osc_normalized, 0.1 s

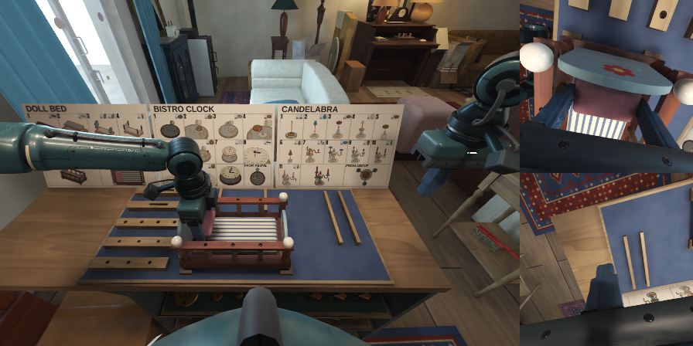R 400 -332 265, 0 0 -100, 2 100 0, 0. L 427 143 117, 0 0 -100, 100 0 0, 77. Base. Head 0 41. Camera 114 0 560, 75 0 -66, 0 -100 0

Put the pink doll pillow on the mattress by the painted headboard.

[0.000, 0.000, 0.000, 0.000, 0.000, 0.000, 1.00, -0.005, 0.002, -0.015, 0.000, 0.000, 0.000, -0.22, 0.000, 0.000, 0.000, 0.000, 0.000]
